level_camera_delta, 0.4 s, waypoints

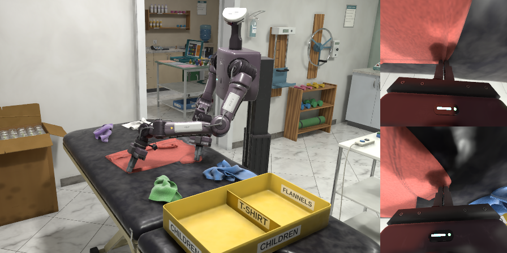R 47 720 1673, -19 90 -40, 90 0 -43, 2. L -286 721 1529, -40 88 -27, 55 0 -83, 3. Base. Camera 1576, 0 31 95, 100 -2 0

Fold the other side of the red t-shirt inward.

R486456521489509498498 L493481509501500500499 B500499500
